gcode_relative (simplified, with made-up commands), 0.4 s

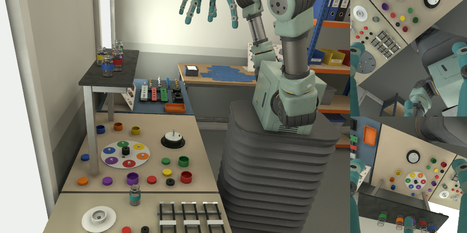R 402 -209 1451, 0 0 -100, 0 100 0, 142, tips 0 -82 147, 71 41 147, -71 41 147. L 356 142 1454, 0 0 -100, 0 -100 0, 142, tips 0 82 147, 71 -41 147, -71 -41 147. Base. Camera 395 1028 1539, 5 -90 -44, -99 -9 7

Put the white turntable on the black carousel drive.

T1 G91 G1 X-0.7 Y2.6 Z0.6
T2 G91 G1 X-0.2 Y2.3 Z-0.2
M100 (base) 5.4 -19.8 6.0
